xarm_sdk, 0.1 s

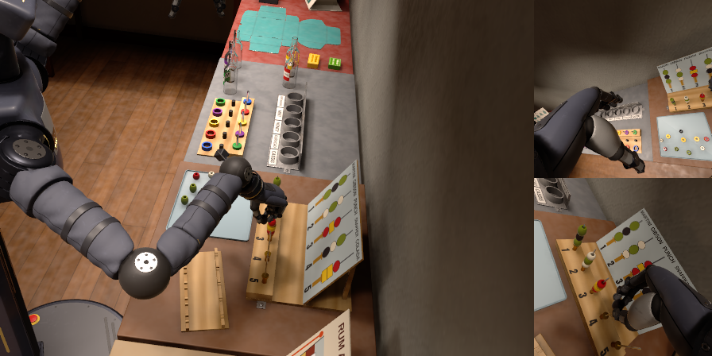R 596 -244 1033, 0 0 -100, 98 21 0, 9, tips 15 33 124, 25 57 126, 7 57 125, -10 42 57, -22 42 51. L 491 54 1453, 0 0 -100, -100 0 0, 96, tips 15 12 123, 21 -106 124, 4 -106 125, -13 -107 122, -28 -104 102. Base. Camera 195 -1145 1977, 31 71 -64, 94 -33 9
right.set_servo_cartesian([595.8, -243.9, 1032.8, -179.9, 0.0, 102.4])
right.set_gripper_position(80)
right.move_thumb(15.0, 32.7, 124.5)
right.move_index(25.0, 56.9, 126.0)
right.move_middle(6.5, 56.6, 125.2)
right.move_ring(-10.2, 41.8, 56.6)
right.move_little(-21.8, 41.6, 51.3)
left.set_servo_cartesian([490.6, 54.1, 1453.0, 180.0, 0.0, -90.0])
left.set_gripper_position(850)
left.move_thumb(15.0, 12.0, 123.1)
left.move_index(21.1, -105.7, 124.2)
left.move_middle(4.0, -106.2, 125.3)
left.move_ring(-12.5, -106.9, 121.5)
left.move_little(-28.1, -104.4, 102.2)
base.move(0.0, 0.0, 0.0)

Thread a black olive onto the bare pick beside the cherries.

right.set_servo_cartesian([607.9, -267.6, 1030.6, -180.0, 0.0, 102.4])
right.set_gripper_position(0)
right.move_thumb(17.9, 54.6, 116.4)
right.move_index(21.2, 43.8, 120.9)
right.move_middle(5.4, 46.6, 120.2)
right.move_ring(-10.4, 41.9, 56.7)
right.move_little(-21.4, 41.4, 51.5)
left.set_servo_cartesian([490.9, 54.2, 1452.9, 180.0, 0.0, -90.0])
base.move(-0.1, 0.0, 0.0)
